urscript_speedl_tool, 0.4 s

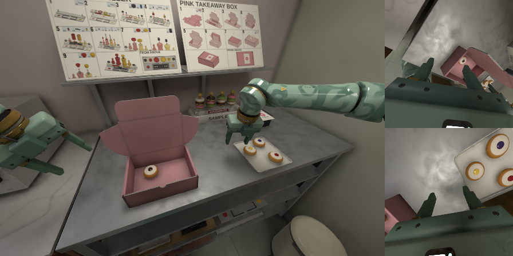R 180 342 394, -2 99 16, 100 1 2, 66. L -318 261 232, 25 93 27, 64 -37 68, 70. Base. Head -18 35. Camera 442, 0 57 82, 100 0 0

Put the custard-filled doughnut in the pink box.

speedl(in_tool([0.057, 0.191, 0.056, -0.03, -0.03, 0.18]), a=5) # right
rq_move(103) # right
speedl(in_tool([0.000, 0.000, 0.000, 0.00, 0.00, 0.00]), a=5) # left
rq_move(92) # left
set_base([0.000, 0.000, 0.000])
set_head([0.00, 0.00])
